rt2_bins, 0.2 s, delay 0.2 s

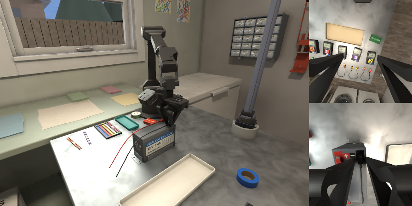R 284 -201 106, -2 0 -100, 18 98 0, 22. L 396 469 295, -6 -4 -100, 6 100 -5, 66. Camera 717 100 387, -71 -60 -36, -64 77 -2

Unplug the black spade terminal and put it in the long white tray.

0 128 128 128 128 128 128 237 128 128 128 128 128 128 0
